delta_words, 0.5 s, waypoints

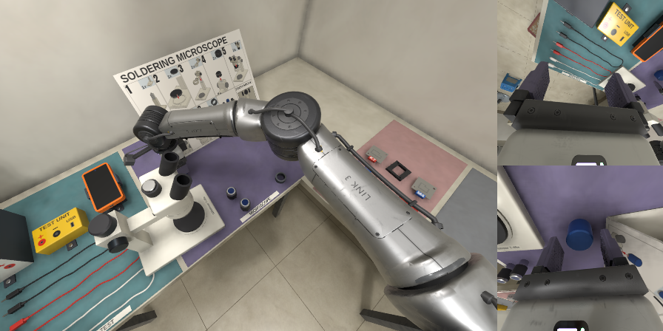R -228 522 327, 0 100 0, -62 0 78, 62. L -543 324 13, 0 100 0, 52 0 85, 94. Base. Camera 578, 0 85 53, 100 0 0

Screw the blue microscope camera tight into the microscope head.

R down 28 tipaway 0 close 40 L right 0 tipaway 0 B500500500
